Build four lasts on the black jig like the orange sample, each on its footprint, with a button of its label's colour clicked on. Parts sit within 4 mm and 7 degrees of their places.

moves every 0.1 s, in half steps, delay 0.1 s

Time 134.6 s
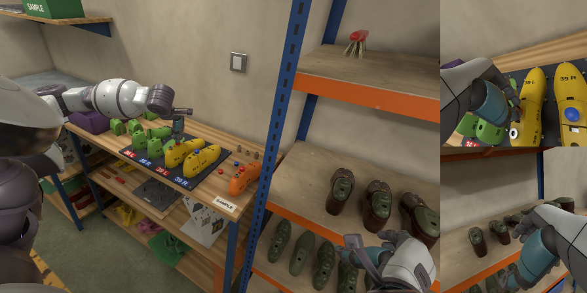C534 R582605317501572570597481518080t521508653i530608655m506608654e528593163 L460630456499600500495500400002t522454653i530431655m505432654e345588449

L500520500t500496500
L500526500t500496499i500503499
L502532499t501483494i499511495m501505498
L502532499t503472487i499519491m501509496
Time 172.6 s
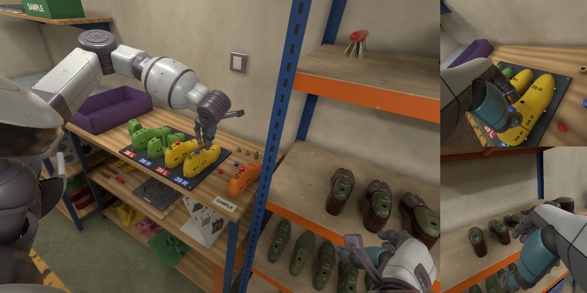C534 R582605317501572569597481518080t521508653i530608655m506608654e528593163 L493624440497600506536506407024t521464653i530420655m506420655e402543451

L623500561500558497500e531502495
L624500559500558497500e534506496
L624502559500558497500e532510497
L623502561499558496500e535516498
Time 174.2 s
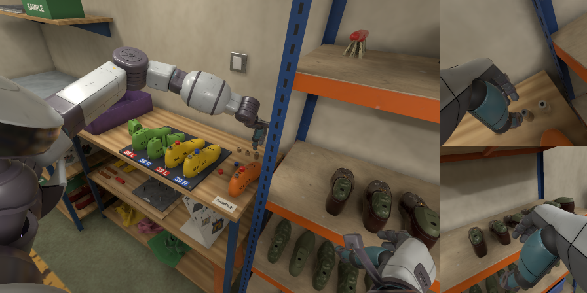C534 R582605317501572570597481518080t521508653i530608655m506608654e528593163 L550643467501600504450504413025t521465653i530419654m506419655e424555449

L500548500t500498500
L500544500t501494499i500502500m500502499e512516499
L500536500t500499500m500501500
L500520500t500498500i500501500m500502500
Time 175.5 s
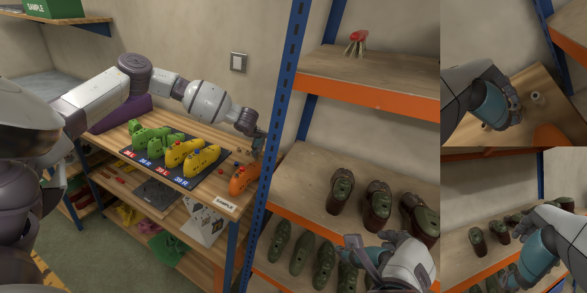C534 R582605317501572570597481518080t521508653i530608655m506608654e528593164 L550654467501600504450504413014t521460653i530425655m506427654e426560449

Lt501493497i499504498m500500499
Lt501490497i499507498m500501499
hold
hold
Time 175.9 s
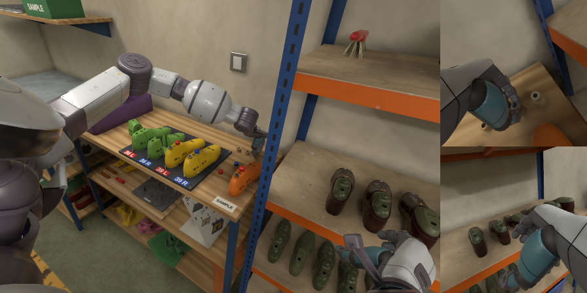C534 R582605317501572570597481518080t521508653i530608655m506608654e528593164 L550654467501600504450504413011t522458652i530425654m506428653e426560449

Li500508497m500501499
Lt501492498m500501500
L500498500m500501500
hold
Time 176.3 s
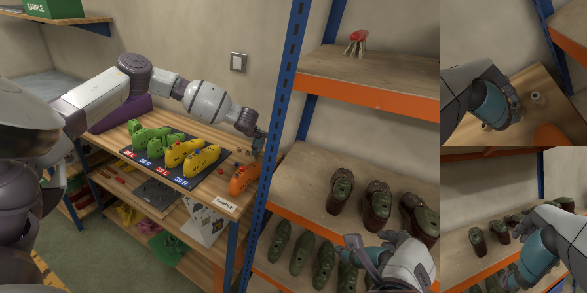C534 R582605317501572570597481518080t521508653i530608655m506608654e528593164 L550654467501600504450504413010t521457652i530425654m506430653e426560449

hold
hold
L499478498
L499452498
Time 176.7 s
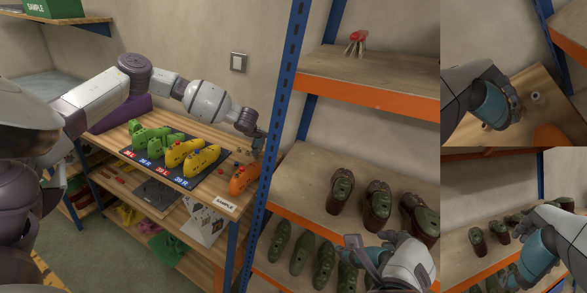C534 R582605317501572570597481518080t521508653i530608655m506608654e528593164 L550654467501600504450504413010t521457652i530425654m506430653e426560449

L496418501e480460499
L486400500e473452499
L462390502500494500500e455446502
L431406502501490502500e432458508
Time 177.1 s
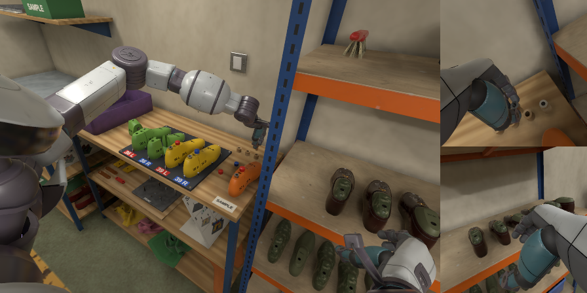C534 R582605317501572570597481518080t521508653i530608655m506608654e528593163 L549639467502600504450504413009t521457652i530425654m506430653e422553449

L401432506501486502500e410472514
L379464509500484500500e395490517
L369488508500480500500e386510519
L366498508501480502500e383532518
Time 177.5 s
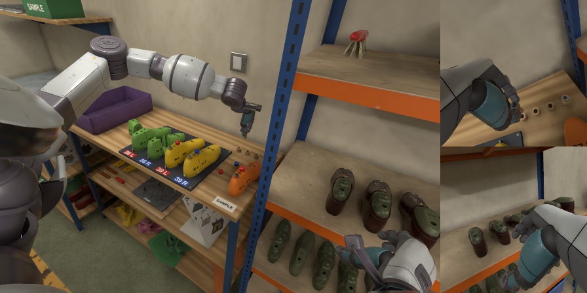C534 R582605317501572570597481518080t521508653i530608655m506608654e528593163 L531624468501600505458505409009t521457652i530425654m506430653e405547452

L366504508500480503500
L368504510500480503500
L366502508500480503500
L366502508501480502500
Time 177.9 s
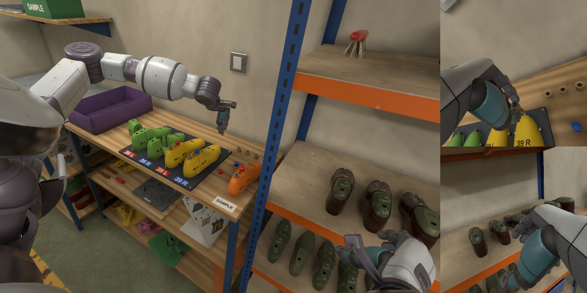C534 R582605317501572570597481518080t521508653i530608655m506608654e528593163 L504624470501600506471506404009t521457652i530425654m506430653e381554455

L366502508501480502500
L366502508501480502500
L366502508500480503500
L366504508500480503500
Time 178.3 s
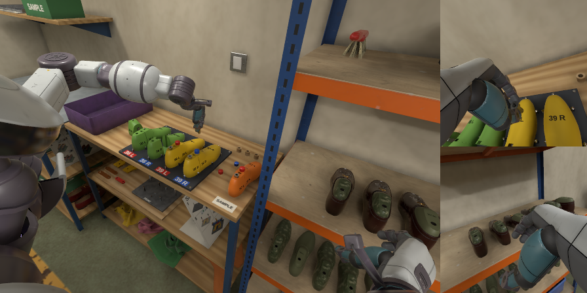C534 R582605317501572570597481518080t521508653i530608655m506608654e528593163 L477624472500600507485507401009t521457652i530425654m506430653e357563452

L366504508501480502500
L366502508502480503500
L366502508501480504500
L368502510500480503500
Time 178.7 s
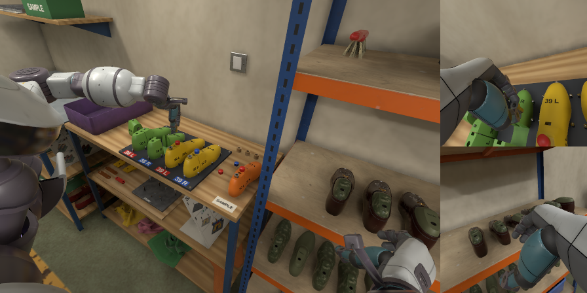C534 R582605317501572570597481518080t521508653i530608655m506608654e528593163 L450624473499600508498508400009t521457652i530425654m506430653e334574444

L366504508501480502500
L366502508501480502500
L376502508502482503500
L393504507501484502500
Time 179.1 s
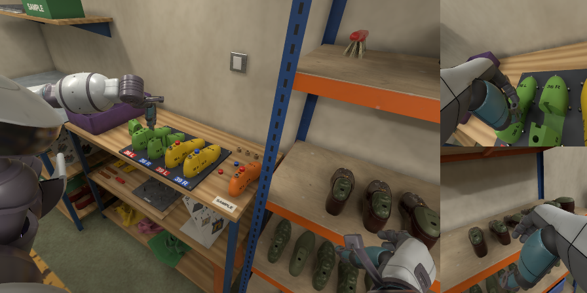C534 R582605317501572570597481518080t521508653i530608655m506608654e528593163 L423624475498600508512509401009t521457652i530425654m506430653e313586431

L427512504501490502500e451512451
L461520503500494503500e474502474
L487516502e493494493
L498508501e500498500
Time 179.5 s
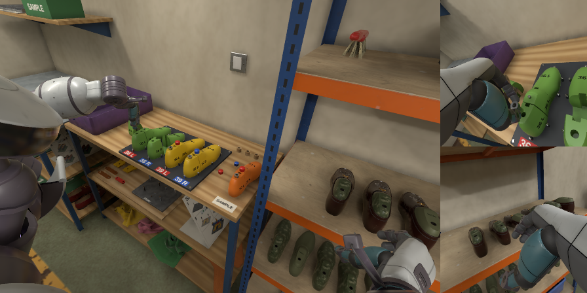C534 R582605317501572570597481518080t521508653i530608655m506608654e528593163 L407626476497600509519509402009t521457652i530425654m506430653e302591420

hold
hold
hold
L497504500499500498500
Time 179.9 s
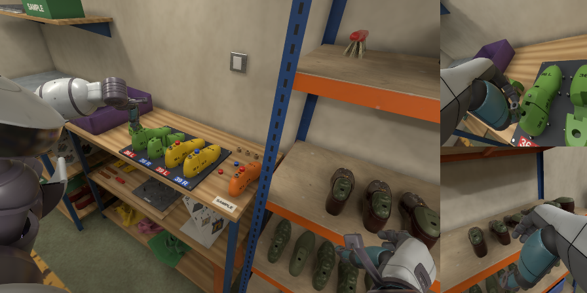C534 R582605317501572570597481518080t521508653i530608655m506608654e528593163 L407627476496600508520509402009t521457652i530425654m506430653e302590420

L497510500497502495500
L497512500498502494500
L497512500499502496500
L500512500
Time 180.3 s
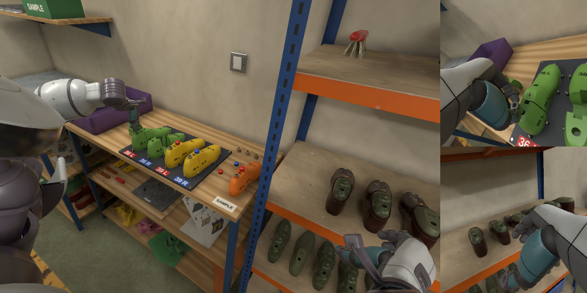C534 R582605317501572570597481518080t521508653i530608655m506608654e528593163 L406629476498600507519507402009t521457652i530425654m506430653e300591418

L500512500499500498500
L501512502
L500512500
L500512500
